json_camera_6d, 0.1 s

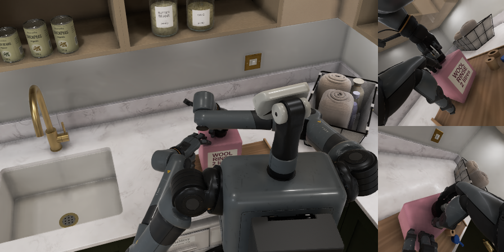R 117 17 1568, 2 78 62, 71 -45 54, 51, tips 17 14 124, 27 80 125, 6 82 125, -14 43 57. L 40 109 1528, 32 38 87, -47 86 -20, 96, tips 17 13 122, 29 -104 124, 6 -106 125, -18 -107 121. Camera 2108, -3 -78 -63
{"right": {"position": [0.117, 0.017, 1.568], "rotation": [-0.702, -0.431, 0.567, 0.712, -0.447, 0.542], "gripper": 0.051, "thumb": [0.017, 0.014, 0.124], "index": [0.027, 0.080, 0.125], "middle": [0.006, 0.082, 0.125], "ring": [-0.014, 0.043, 0.057]}, "left": {"position": [0.040, 0.109, 1.528], "rotation": [0.821, 0.346, -0.455, -0.473, 0.858, -0.200], "gripper": 0.096, "thumb": [0.017, 0.013, 0.122], "index": [0.029, -0.104, 0.124], "middle": [0.006, -0.106, 0.125], "ring": [-0.018, -0.107, 0.121]}}

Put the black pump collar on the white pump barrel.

{"right": {"position": [0.115, 0.017, 1.567], "rotation": [-0.931, -0.210, 0.298, 0.364, -0.578, 0.730], "gripper": 0.066, "thumb": [0.017, 0.005, 0.123], "index": [0.028, 0.090, 0.124], "middle": [0.006, 0.092, 0.124], "ring": [-0.014, 0.040, 0.063]}, "left": {"position": [0.039, 0.115, 1.532], "rotation": [0.819, 0.345, -0.459, -0.483, 0.846, -0.226], "gripper": 0.087, "thumb": [0.017, 0.013, 0.122], "index": [0.028, -0.092, 0.127], "middle": [0.006, -0.101, 0.126], "ring": [-0.018, -0.107, 0.121]}}
